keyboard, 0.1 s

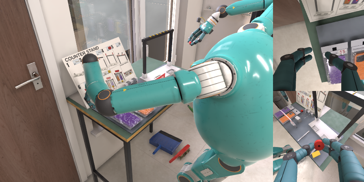R 328 466 1223, -66 75 -6, -8 0 100, 18, tips 0 -18 145, 12 18 146, -12 16 147. L -218 630 842, 0 100 1, 83 -1 55, 34, tips 0 26 146, 12 -25 146, -12 -25 146. Base. Camera 713, -2 55 83, 100 3 0

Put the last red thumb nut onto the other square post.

R> x15 B 2 -10 0.0
